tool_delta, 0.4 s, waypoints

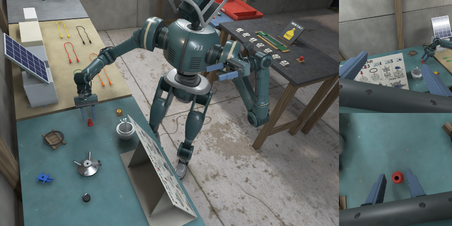R -309 935 863, 18 87 -45, -93 0 -38, 40. L 242 517 772, -93 21 -29, -22 33 92, 110. Base. Camera 983, 8 70 71, 99 -12 0

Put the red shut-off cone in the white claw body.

R498500508500500500500 L500500500 B500500500
